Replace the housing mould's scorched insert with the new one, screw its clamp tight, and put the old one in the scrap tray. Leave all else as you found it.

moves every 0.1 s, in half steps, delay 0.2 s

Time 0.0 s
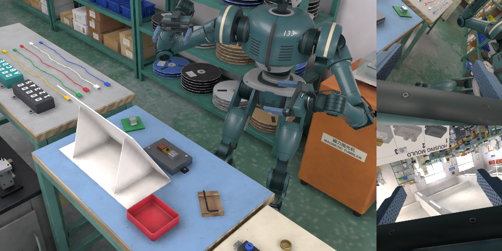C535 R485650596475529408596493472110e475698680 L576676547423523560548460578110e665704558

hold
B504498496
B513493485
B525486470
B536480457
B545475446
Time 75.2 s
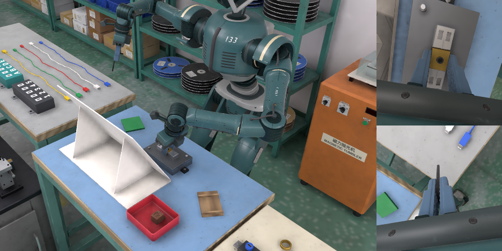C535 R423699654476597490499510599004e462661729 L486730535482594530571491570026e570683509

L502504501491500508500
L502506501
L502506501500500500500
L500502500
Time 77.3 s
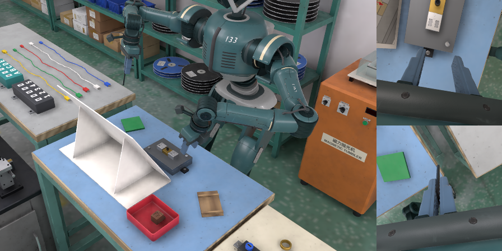C535 R441700620484598489453502588004e435660696 L509717520475593525571500570042e600675507

R550502407505462498500 L582488448502500501500
R552502408505462498500 L573488452
R551502409505462498500 L558490462503500499500
R549502408505462498500e505492388 L538494478
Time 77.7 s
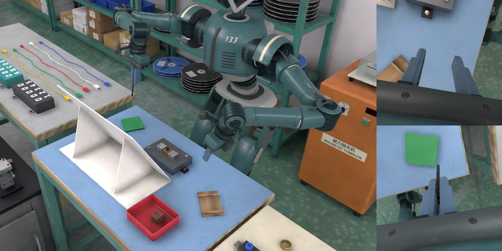C535 R452700599489599490430499571004e429659670 L527714508474593526571501570042e616670512

R549502408505462496500e515492391 L517498491500500500500
R550502407505462496500e523496394
R549502408505462498500e531498396
R549500408505462498500e538496400
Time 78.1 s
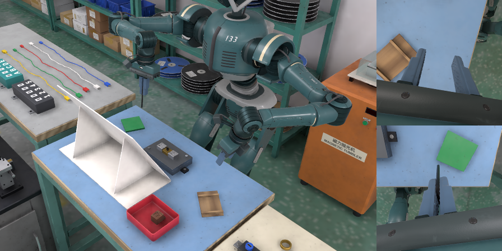C535 R463701579494600492412498548004e432658645 L534713503474593527571500570042e619669513

R551502409504462497500e546496406
R549502408504462497500 Le498502499
R550500407504462497500
R550500407504462497500
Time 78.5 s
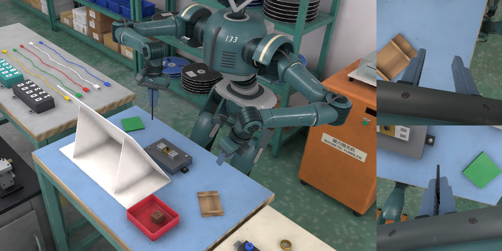C535 R474702559497600496402498521004e441657624 L534714503474593526571500570042e619670513

R548508410505462498500
R537516429503470499500
R520534461500484500500
R503536486
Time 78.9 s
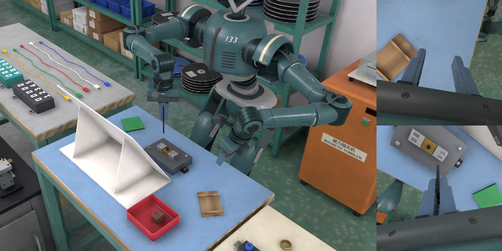C535 R485702539500600501400500492004e457656606 L534713503474593526571500570042e619669513

R497520496
hold
hold
hold
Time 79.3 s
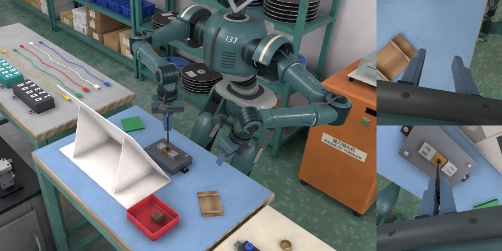C535 R486708536500600500401500488004e458659605 L534713503474593526571500570042e619669513

R500500500
hold
R498500499
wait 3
R502514501
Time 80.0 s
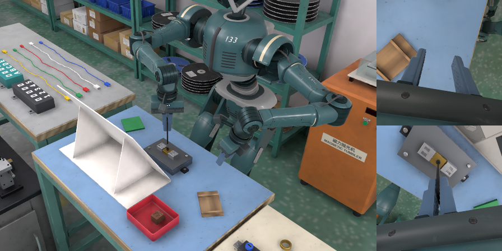C535 R486708536500600500401500488004e458659605 L534713503474593526571500570042e619669513

R502526501500498500500
R499526502
R497520501
R500516500
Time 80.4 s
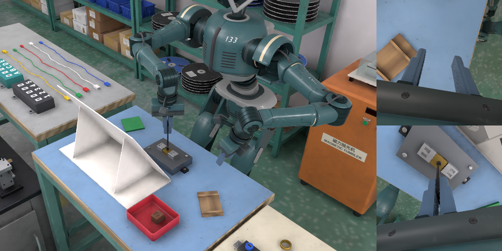C535 R486712536500600500401500487004e458661605 L534713503474593526571500570042e619669513

R500512500
R500508500
hold
hold
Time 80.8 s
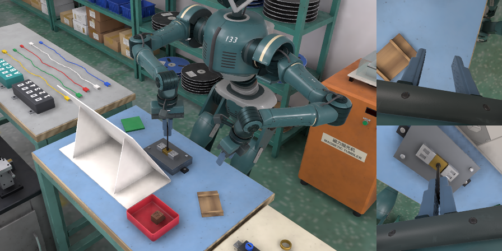C535 R486714536500600500401500487005e457662605 L534713503474593526571500570042e619669513

R503502499500542500500
R504502500500586500500
R507502499500602500500
R506502497500602500500
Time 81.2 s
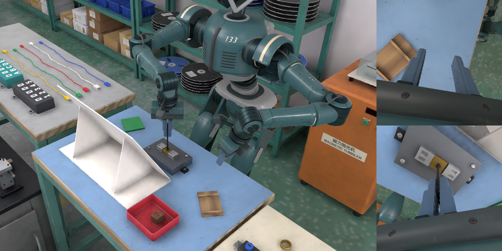C535 R487714536500600500402500518004e458662605 L534713503474593526571500570042e619669513

R505502496500602500500
R505502496500604500500e506508494
R503502495500604500500 Le498498499
R502502492500602500500
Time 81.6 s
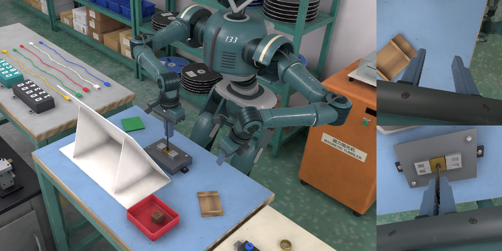C535 R488714535500600500442500581004e459662604 L534713503474593526571500570042e619669513

R501502494500604500500e508508493
R499502493500602500500
R499502493500602500500
R497502494500602500500
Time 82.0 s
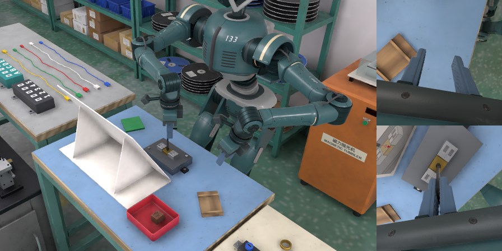C535 R488714533500600500515500599004e460663603 L534713503474593527571500570042e619667513

R496502495500602500500
R496502495500602500500
R495502497502602501500
R495502497502602501500
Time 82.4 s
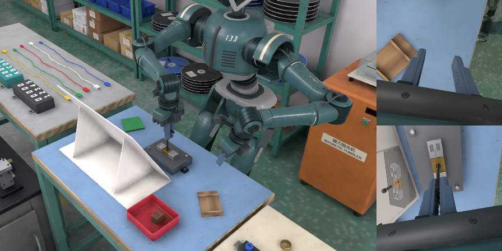C535 R487715532500600500580500561004e461664603 L534713503474593526571500570042e619667513

R494502499502602501500
R493502501500602500500
R493502501500602500500
R494502503502602501500
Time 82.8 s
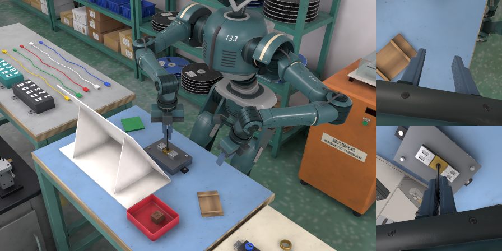C535 R486715532500600500599500488004e461664603 L534713503474593526571500570042e619667513

R495502504502602501500
R495502504502602501500
R496502507500602500500
R496502507500602500500
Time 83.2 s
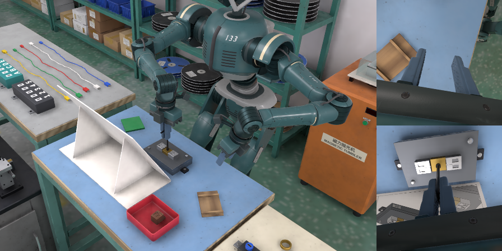C535 R485715532500600500563500422004e460665603 L534713503474593526571500570042e619667513

R499502506502602501500
R501502507502602501500
R501502507502602501500
R502502508500602500500
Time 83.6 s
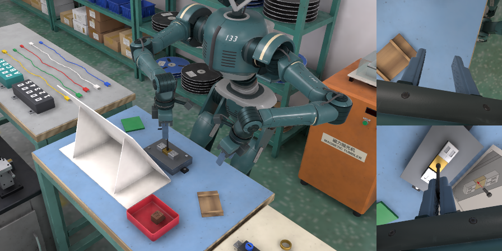C535 R484715534500600500491500400004e459665605 L534713503474593526571500570042e619667513

R503502506500602500500
R504502505500594500500
R503496504
R500490500501496498500
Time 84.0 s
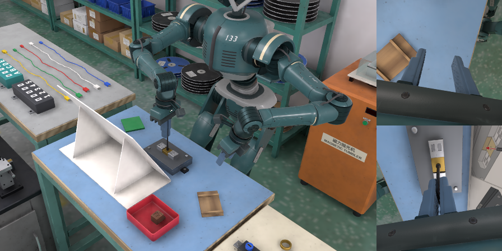C535 R485715535500600500425500433004e458666605 L534713503474593526571500570042e619667513

R497490496501446498500
R496494495500410500500
R497498494500396500500
R498500492500394500500
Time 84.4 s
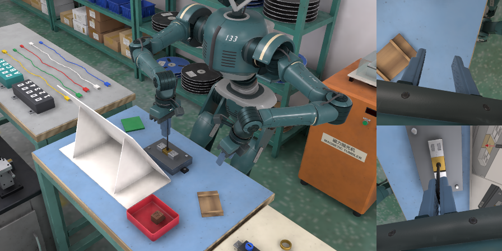C535 R484713535500600500450500413004e458665605 L534713503474593526571500570042e619667513

R499500493498392499500
R501500494498392499500
R501500494500392500500
R504500493500392500500
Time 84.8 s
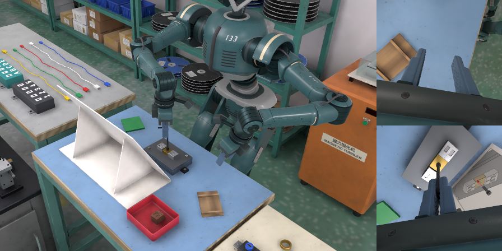C535 R484713533500600500528500404004e459664604 L534713503474593526571500570042e619667513

R506500494498394499500
R505500496498394499500e503504495
R506500497500394500500 Le498508499
R508498498500392500500
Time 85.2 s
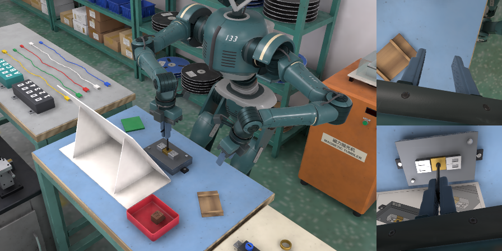C535 R485713532500600500589500454004e460663603 L534713503474593526571500570042e619669513

R507498499498392499500
R508502502501394498500
R505500503501394498500
R507500504500394500500
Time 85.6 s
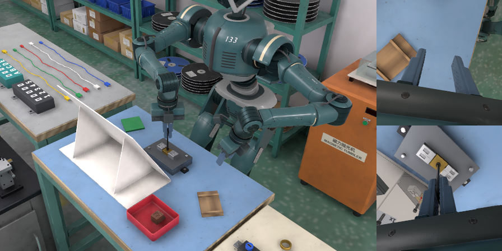C535 R487713532500600500595500532004e461663602 L534713503474593526571500570042e619668513

R506500506498392499500
R503500506500392500500
R501500507500394500500
R501500507501394498500
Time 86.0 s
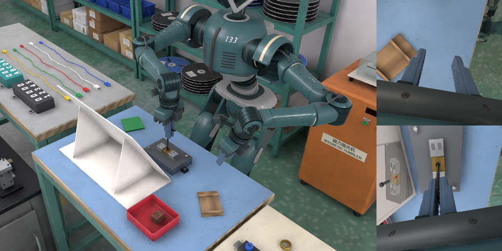C535 R488713533500600500542500591004e461662603 L534713503474593526571500570042e619668513

R499500506501394498500
R499500506500394500500
R499500506500394500500
R496500507500392500500
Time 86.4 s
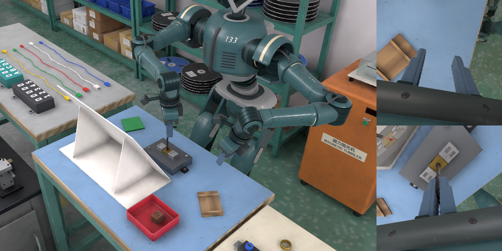C535 R488713534500600500464500593004e459662604 L534713503474593526571500570042e619668513

R494500506501392498500
R494500503501400498500
R496500500500438500500
R498502499
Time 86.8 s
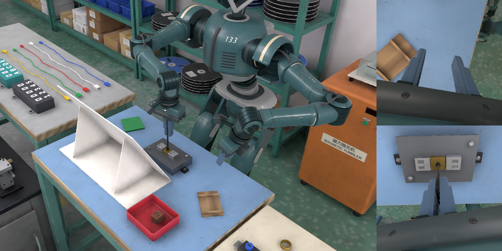C535 R487713536500600501408500540004e458661605 L534713503474593526571500570042e619668513

R500506500
R502510501
hold
R500504500
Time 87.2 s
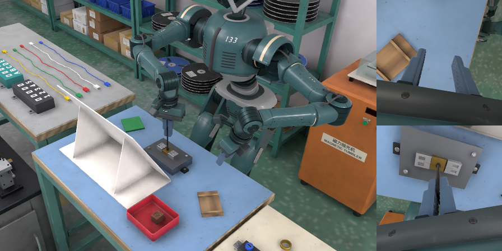C535 R487715536500600500405500531004e458662605 L534713503474593526571500570042e619668513

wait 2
R503502499500546500500
R505502498500590500500e505512496
R505502496500606500500
R505502496500608500500
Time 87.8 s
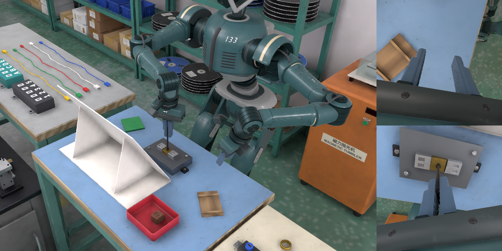C535 R487715535500600500415500552004e458663605 L534713503474593526571500570042e619668513

R503502495500608500500
R501502494500610500500
R499502493500610500500
R499502493502610501500
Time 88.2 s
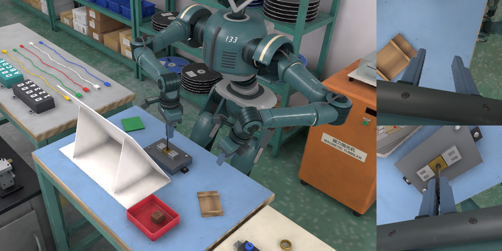C535 R488715534500600500479500598004e460664604 L534713503474593526571500570042e619668513

R497502494502608501500
R497502494500608500500
R496502495499610502500
R493502496501608503500
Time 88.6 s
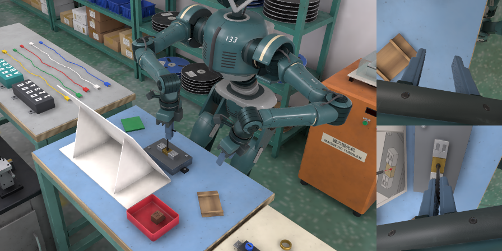C535 R488715533500600500558500582004e461664603 L534713503474593526571500570042e619668513

R493502496502608501500
R492502498500608500500
R493502501499608502500
R492502502500608500500
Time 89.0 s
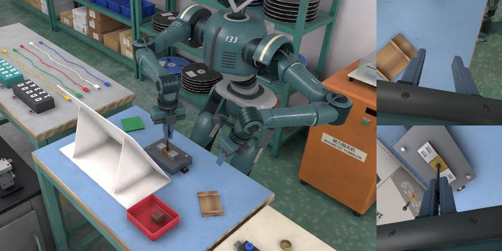C535 R486715532500600500599500513004e461664603 L534713503474593526571500570042e619668513

R494502503502608501500
R495502504502610501500
R494502506502610501500
R496502507500610500500
